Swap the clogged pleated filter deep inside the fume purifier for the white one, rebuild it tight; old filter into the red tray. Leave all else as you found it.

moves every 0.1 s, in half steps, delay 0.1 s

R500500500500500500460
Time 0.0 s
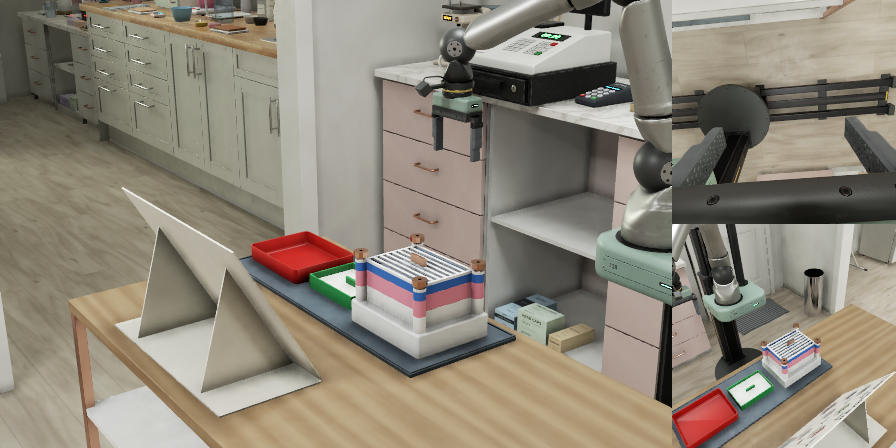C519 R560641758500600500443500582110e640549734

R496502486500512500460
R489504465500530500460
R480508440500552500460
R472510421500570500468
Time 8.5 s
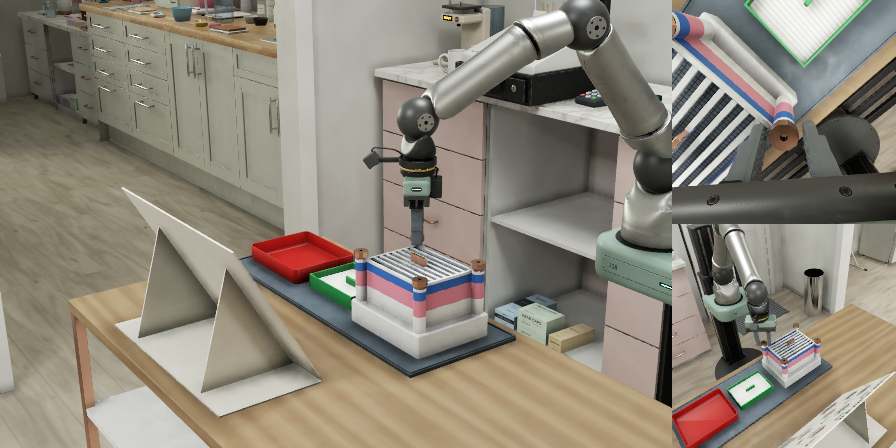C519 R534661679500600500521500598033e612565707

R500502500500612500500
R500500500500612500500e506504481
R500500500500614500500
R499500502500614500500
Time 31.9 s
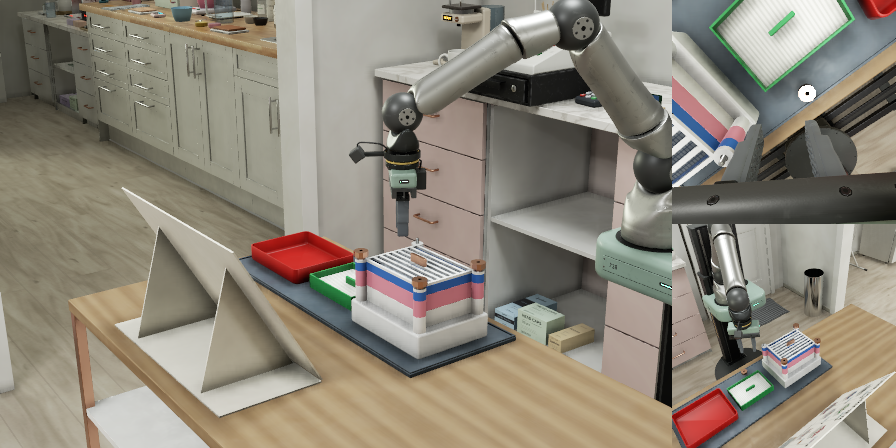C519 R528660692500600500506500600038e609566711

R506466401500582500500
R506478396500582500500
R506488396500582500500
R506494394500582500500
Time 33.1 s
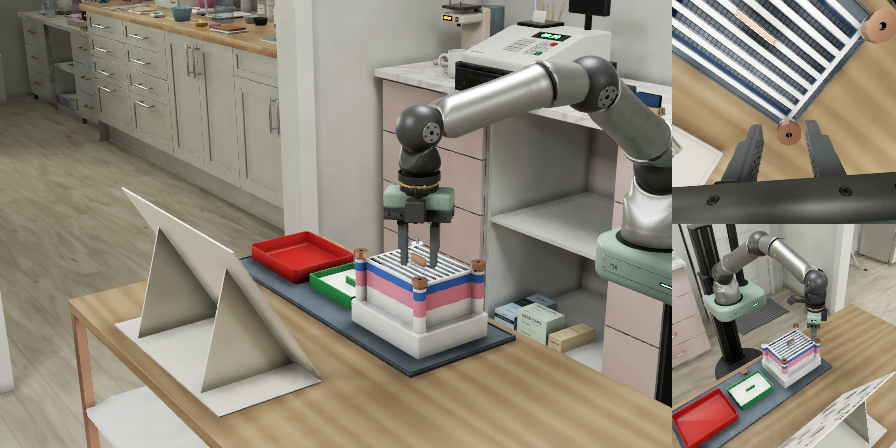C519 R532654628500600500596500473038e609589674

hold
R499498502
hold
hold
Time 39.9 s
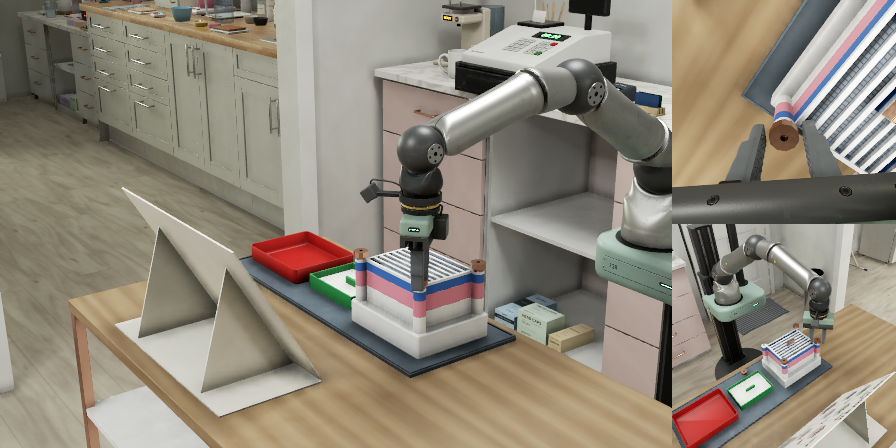C519 R532661625500600500535500594033e604589678

R500500500500614500500
R500500500500614500500
R500500500500614500500
R500500500500614500500
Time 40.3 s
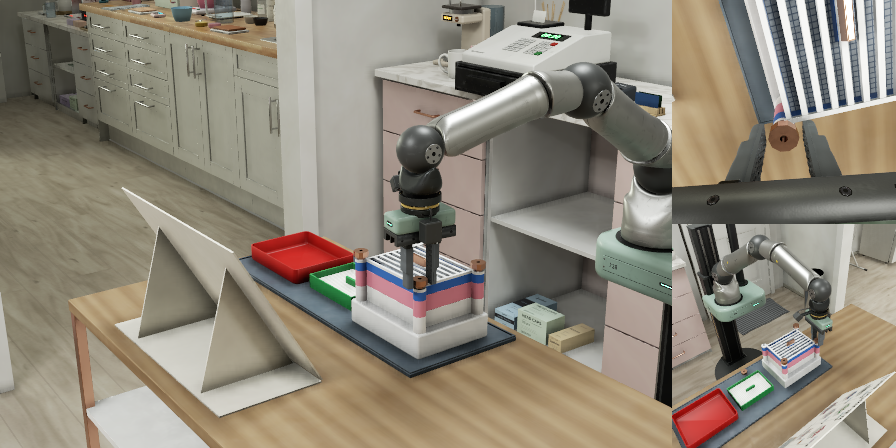C519 R532661625500600500594500534033e607591675

R500500500500614500500
R500500500500604500500
R500500500500564500500
R500500500500516500467
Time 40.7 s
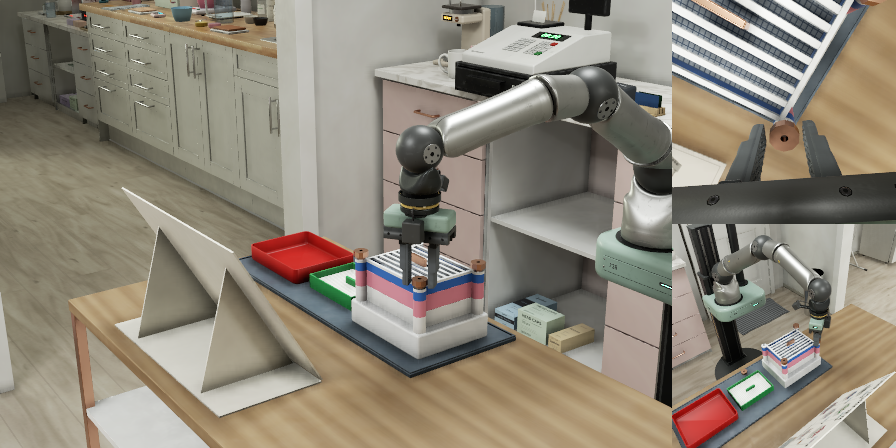C519 R532661625500600500590500457033e609592672

R500500500500456500500
R500500500500408500500
R500500500500388500500
R500500500500386500500
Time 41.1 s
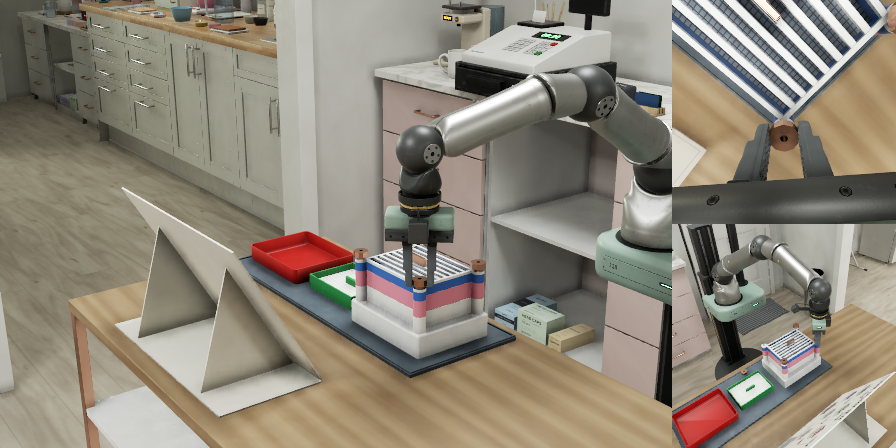C519 R532661625500600500600500498025e608591673

R500500500500386500500
R500500500500386500500
R500500500498388499500
R500500500498388499500
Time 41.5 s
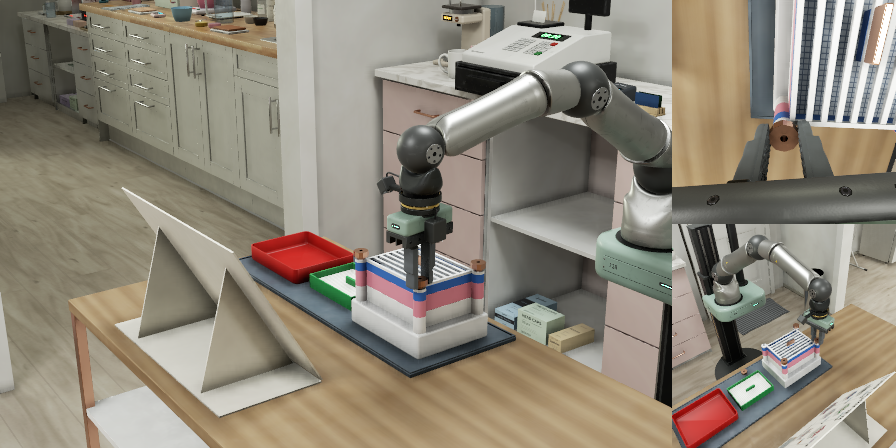C519 R532661625500600501566500575025e606590676

R500500500500386500500
R502500501500386500500
R502500501501386498500
R502500501501386498500
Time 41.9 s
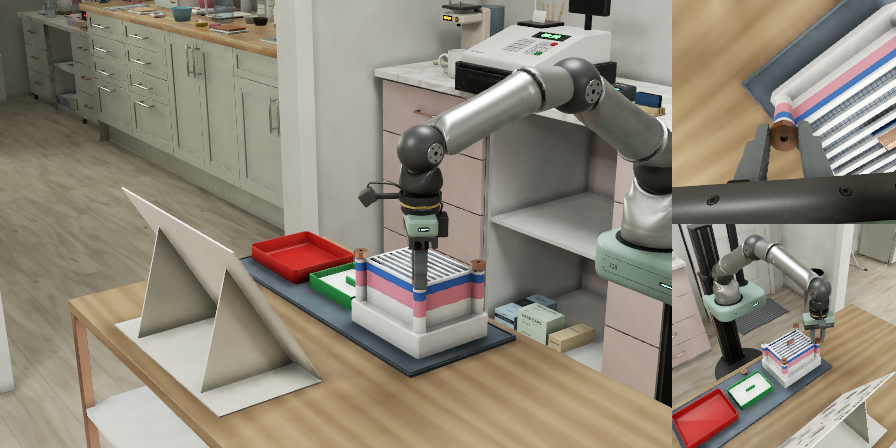C519 R532661625499600500486500599025e603589680

R502500501500386500500
R502500501500386500500
R500500500500386500500
R500500500501384498500
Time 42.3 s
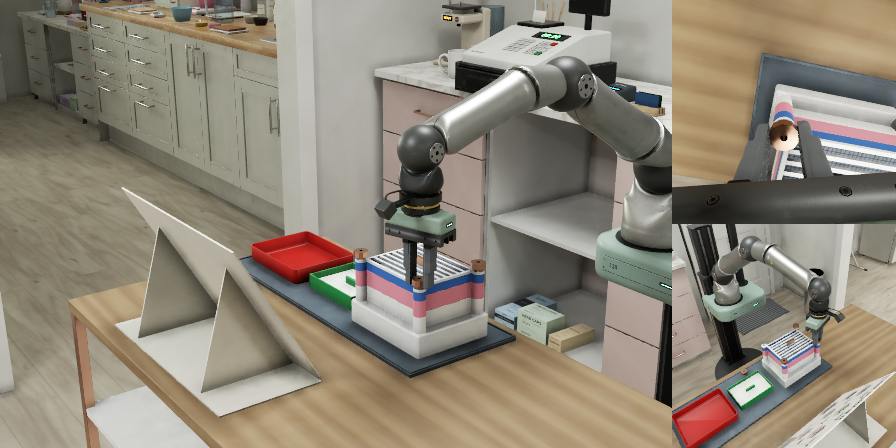C519 R532661625499600500415500553024e600589683

R500500500501386498500
R500500500500386500500
R500500500500386500500
R500500500500386500500
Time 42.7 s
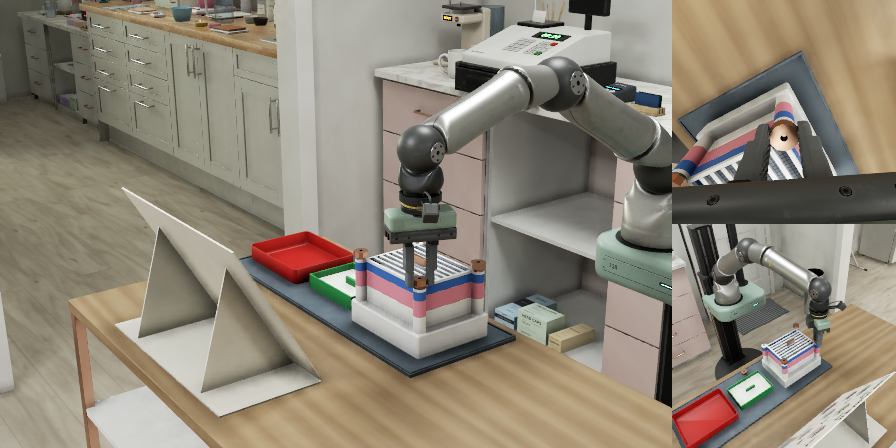C519 R532661625500600500405500469024e598590686

R500500500500386500500
R500500500501386498500
R500500500501386498500
R500500500500386500500
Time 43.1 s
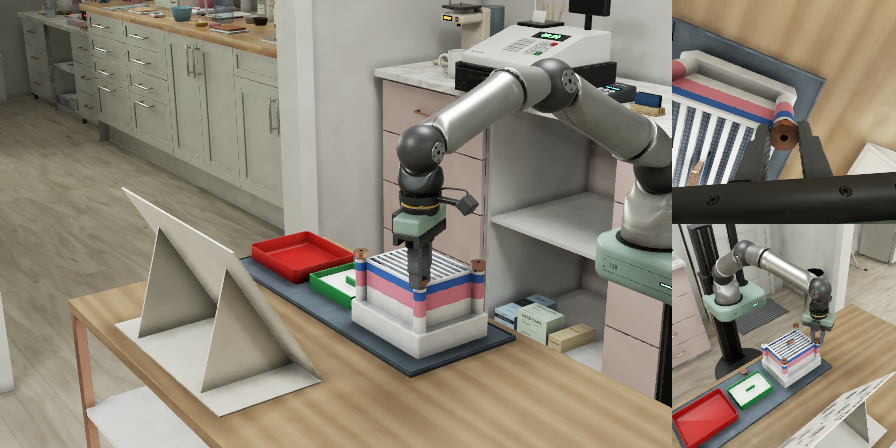C519 R532661625500600500462500407024e595591689

R500498500500386500500
R500496500500394500500
R500496500500434500500
hold
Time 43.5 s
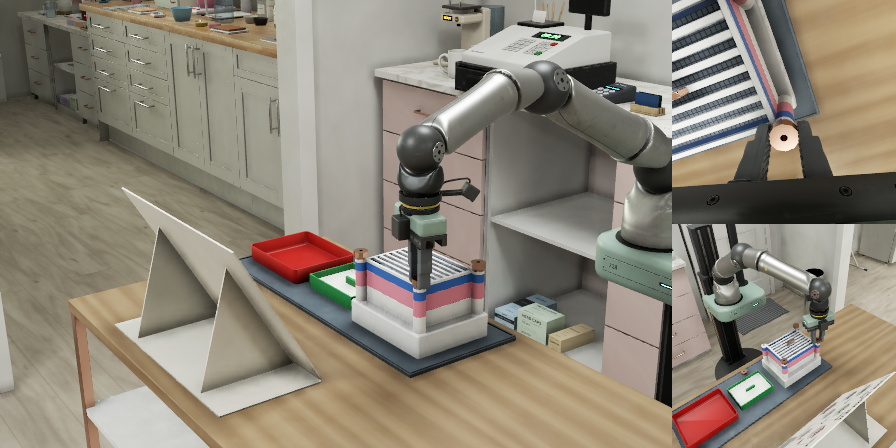C519 R532661625500600500540500408024e592592692

hold
hold
R500498500500548500510
R500500500500596500509
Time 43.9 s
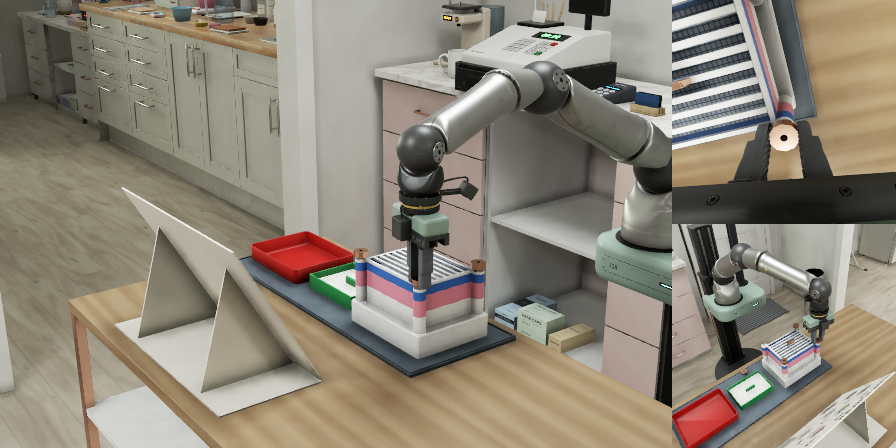C519 R532661625500600500539500408024e592593693

R502500501498612499500
R500502500500614500500
R500502500501614498500
R500502500500612500500
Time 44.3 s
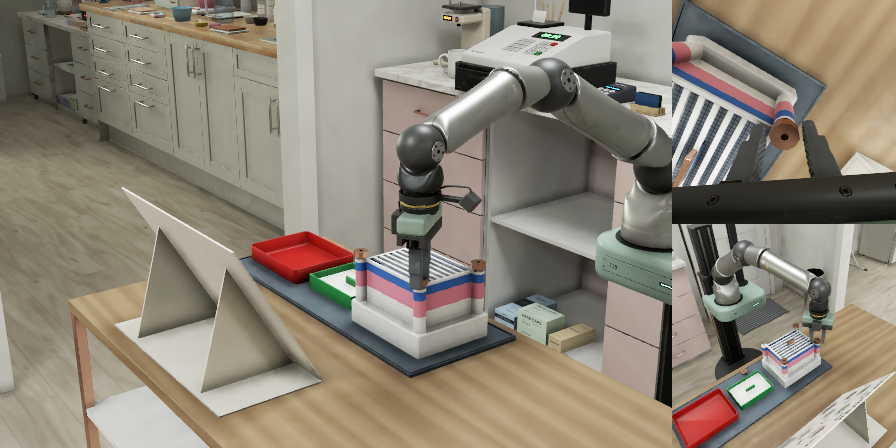C519 R532661625500600500457500410033e594591690

R499500502500612500500
R500498500500614500500
R501500498500614500500
R502500501500612500500
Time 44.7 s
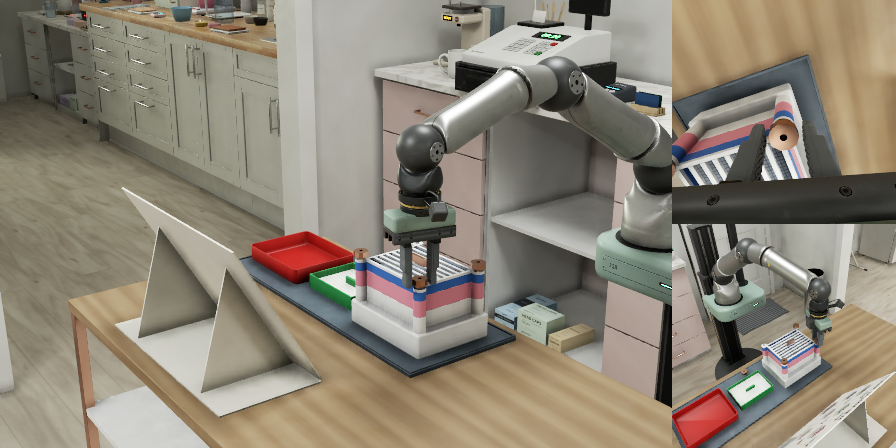C519 R532661625500600500403500475033e597590687

R500502500501612498500
R500502500501614498500
R500500500502614501500
R500498500502612501500
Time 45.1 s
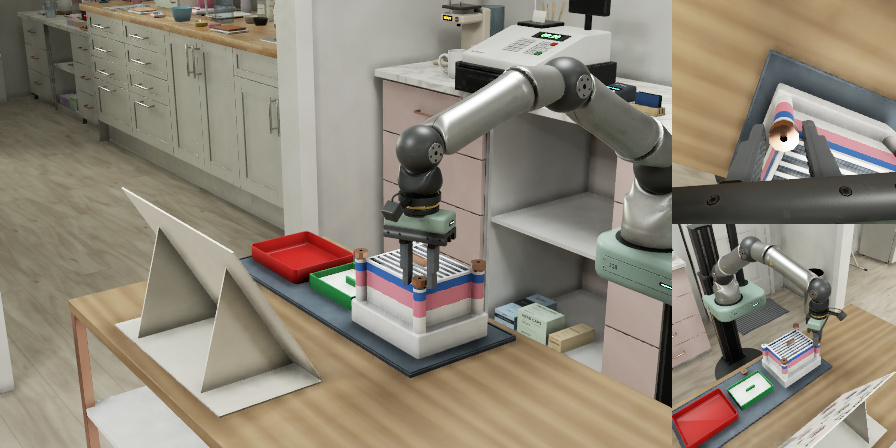C519 R532661625500600500418500557033e600589684

R500500500500612500500
R500502500500614500500
R500500500500614500500
R500500500500614500500
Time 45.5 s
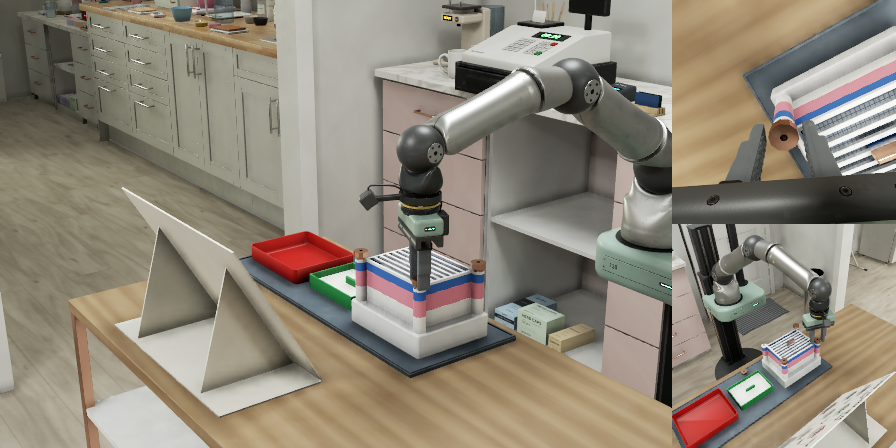C519 R532661625500600500490500599033e603590680

R500500500500612500500
R500500500500612500500
R500500500500614500500
R500500500500614500500
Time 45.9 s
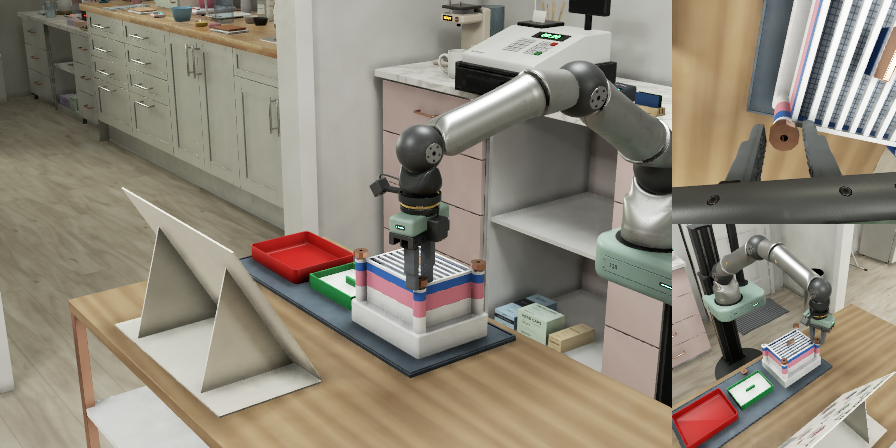C519 R532661625500600500569500573033e605590677

R500500500500614500500
R500500500500612500500
R500500500502612501500
R500500500502606501500
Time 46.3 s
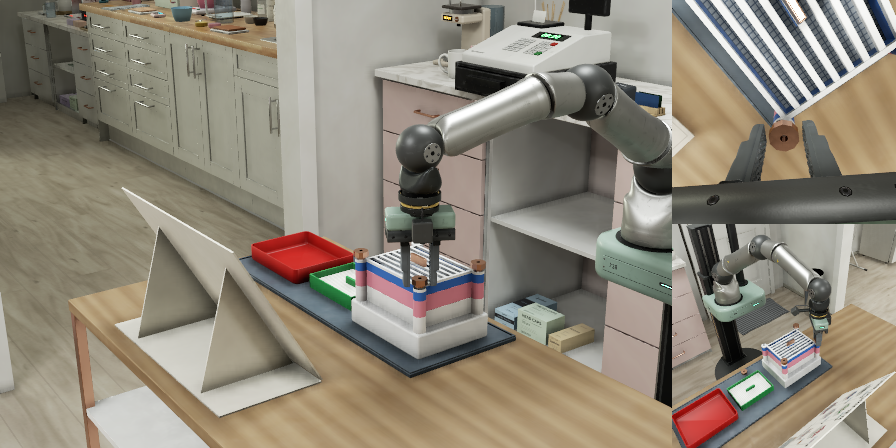C519 R532661625500600500600500495033e608591673

R500500500500566500500
R500500500500514500467
R500500500500456500500
R500500500500410500500
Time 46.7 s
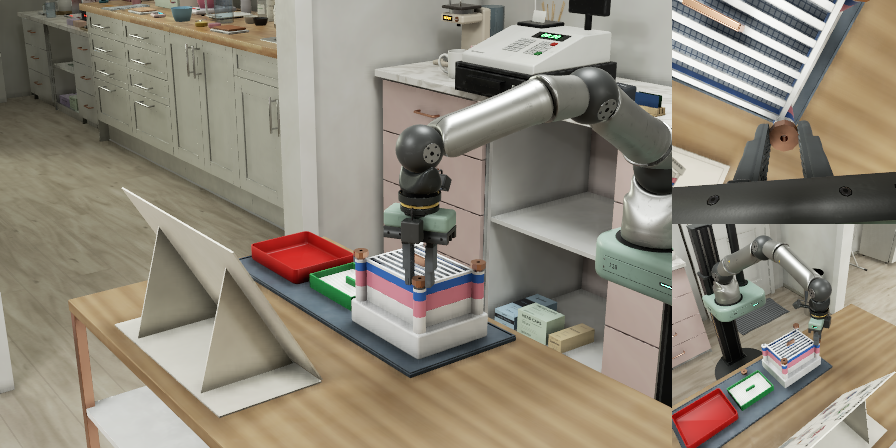C519 R532661625500600500593500463024e609592671

R500500500500390500500
R500500500498386499500
R500500500498386499500
R500500500498386499500
